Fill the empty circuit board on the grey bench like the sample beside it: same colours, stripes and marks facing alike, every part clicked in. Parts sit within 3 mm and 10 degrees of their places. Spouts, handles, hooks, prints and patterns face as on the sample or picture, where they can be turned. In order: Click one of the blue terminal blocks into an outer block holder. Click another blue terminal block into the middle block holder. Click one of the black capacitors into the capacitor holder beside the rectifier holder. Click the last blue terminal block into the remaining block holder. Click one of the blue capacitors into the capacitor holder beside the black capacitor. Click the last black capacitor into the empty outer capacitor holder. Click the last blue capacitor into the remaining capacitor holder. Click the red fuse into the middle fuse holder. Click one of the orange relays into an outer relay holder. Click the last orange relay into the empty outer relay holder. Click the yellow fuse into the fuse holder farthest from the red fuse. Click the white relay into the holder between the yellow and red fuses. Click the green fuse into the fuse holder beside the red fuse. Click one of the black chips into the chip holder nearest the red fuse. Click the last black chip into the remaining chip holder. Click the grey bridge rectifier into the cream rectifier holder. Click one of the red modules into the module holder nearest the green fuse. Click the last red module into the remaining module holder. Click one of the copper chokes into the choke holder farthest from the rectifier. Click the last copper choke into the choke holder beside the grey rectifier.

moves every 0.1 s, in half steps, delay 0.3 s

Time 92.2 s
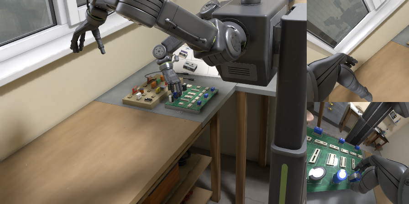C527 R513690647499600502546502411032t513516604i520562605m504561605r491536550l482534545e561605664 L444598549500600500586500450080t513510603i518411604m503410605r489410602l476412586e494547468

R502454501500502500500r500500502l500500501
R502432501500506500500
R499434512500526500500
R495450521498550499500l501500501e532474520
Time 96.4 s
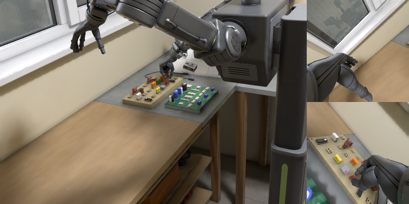C527 R504681678503600498406504535004t513527603i513550604m505537562r492534555l483533550e589597674 L444598549500600500586500450080t513510603i518411604m503410605r489410602l476412586e494547468

Ri500501500
hold
hold
R502508497
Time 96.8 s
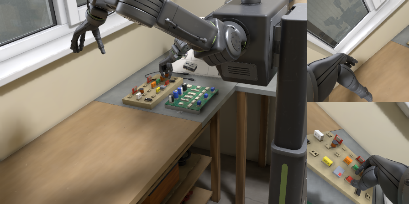C527 R503682681500600500414500550009t513524605i513554605m505537562r491534555l482533550e589600674 L444598549500600500586500450080t513510603i518411604m503410605r489410602l476412586e494547468

R502516497
R502526497
R503530500500498500500
R503528500
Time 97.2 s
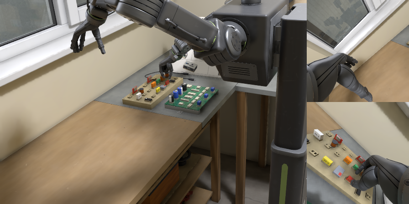C527 R504683681500600500414500551009t513524604i513555605m505537562r491534555l482533550e589600674 L444598549500600500586500450080t513510603i518411604m503410605r489410602l476412586e494547468

R501522498
R501512498
hold
hold
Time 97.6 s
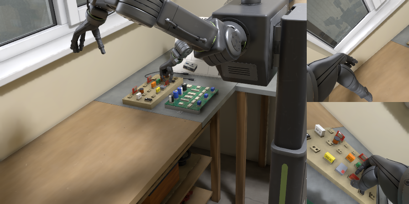C527 R504688681500600500413500550009t513524604i513555605m505537562r491534555l482533550e588603673 L444598549500600500586500450080t513510603i518411604m503410605r489410602l476412586e494547468

hold
Rt500503500i500497500
Rt500505500i500495500
hold
Rt500504500i501494500
Rt500504500i501495500
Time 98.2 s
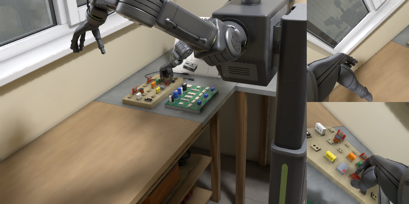C527 R504689681500600500413500550008t513524604i513554605m505537562r491534555l482533550e588604673 L444598549500600500586500450080t513510603i518411604m503410605r489410602l476412586e494547468

Rt500504500i501494500
Rt500501499i500497499
Rt500505498i501493497m500500499r500500499l500500499
Rt501510496i502489495m500500497r500500497l500500498
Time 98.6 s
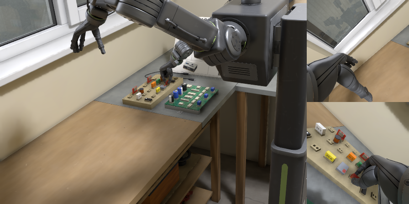C527 R504689681500600500413500550001t513529605i513548606m505537562r491534555l482533550e588604673 L444598549500600500586500450080t513510603i518411604m503410605r489410602l476412586e494547468

Rl501500498
R501496498m500500497l501500498
R501484498m500500497r500500498l501500498
R505468496r500500498
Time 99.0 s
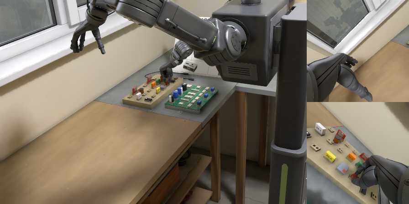C527 R504689681500600500413500550000t513530604i514547605m505537561r491534554l482533549e588604673 L444598549500600500586500450080t513510603i518411604m503410605r489410602l476412586e494547468

R523448482m500500497r500500498l500500498
R544436462
R571446440m500500498r500500498l500500498e570470508
R593466423m500500498r500501498
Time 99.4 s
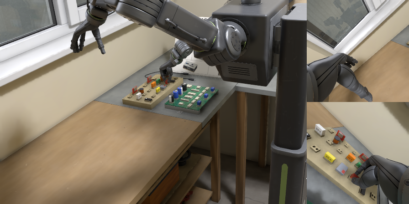C527 R504687681500600500413500550000t513530604i514547605m506537557r491534552l483533547e588603673 L444598549500600500586500450080t513510603i518411604m503410605r489410602l476412586e494547468

R604484414
R609494407
R610498406498502499500m500501498r500501498l500501499
R609504407
